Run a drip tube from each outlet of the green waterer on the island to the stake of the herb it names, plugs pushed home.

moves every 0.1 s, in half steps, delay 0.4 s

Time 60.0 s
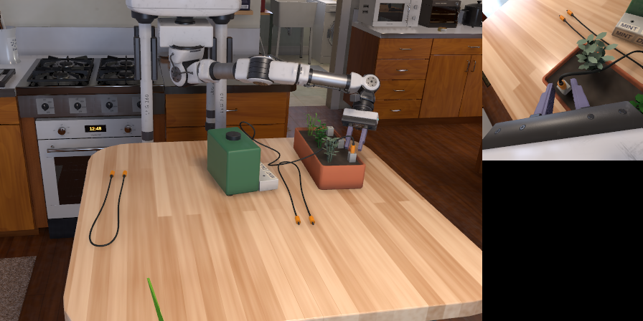C523 R598650636476574438408503539031e523601683

R478428544
R447432529500502502500
R425448504504512499500
R420470484509522496500
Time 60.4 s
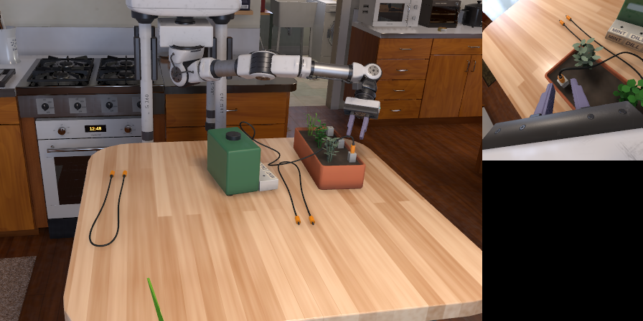C523 R600640644474574438408501539031e525598686

R427488470517534492500
R436500464520542489500
R443504460519544485500
R449506459517544484500
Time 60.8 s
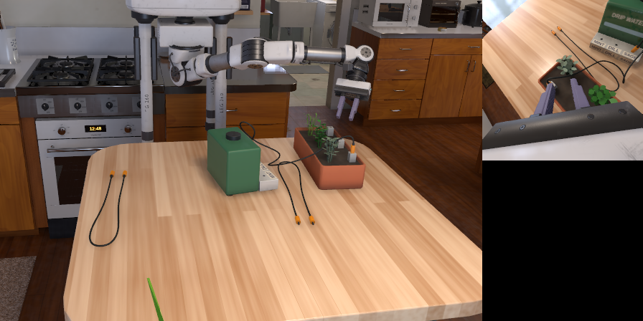C523 R589628648472575441410500543031e517587682

R453510458517546484500
R456512455514546482500
R458514455512544481500
R460514454511544479500
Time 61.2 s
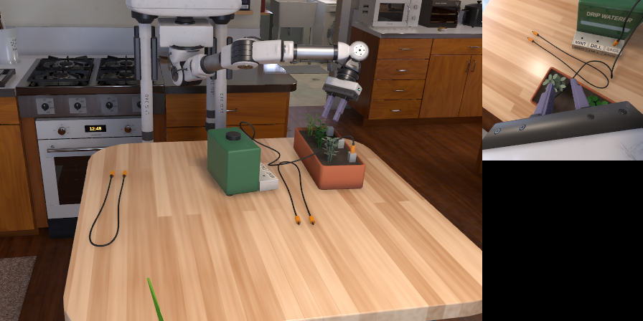C523 R576627640465585461426500567031e508586674

R461516452509544477500
R465518451507544478500
R467520450505544478500
R471520449505544476500
